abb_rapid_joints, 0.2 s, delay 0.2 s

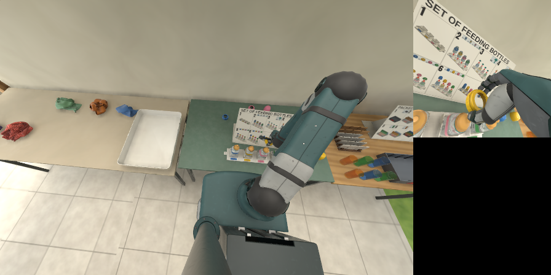R joints 30 51 129 -37 -1, 449 -206 213, 0 -1 -100, 87 -49 1, 51, tips 15 14 125, 24 79 125, 7 79 126. Torso joints 924. Base. Camera 4 179 1037, 46 4 -88, 9 -100 0
MoveAbsJ [29.9,50.5,129.2,-37.2,-0.7], vmax, fine, tool0;
g_MoveTo 50.8;
Set_thumb [15.3,13.6,124.6];
Set_index [24.0,79.4,125.3];
Set_middle [6.6,79.3,125.6];
Set_torso [924.3];
Set_base [0.0,0.0,0.0];

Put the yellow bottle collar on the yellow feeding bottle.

MoveAbsJ [19.5,55.7,136.8,-49.5,0.0], vmax, fine, tool0;
g_MoveTo 35.9;
Set_thumb [15.8,19.4,123.7];
Set_index [23.8,77.1,125.1];
Set_middle [6.5,75.5,124.5];
Set_base [-0.1,0.0,0.0];
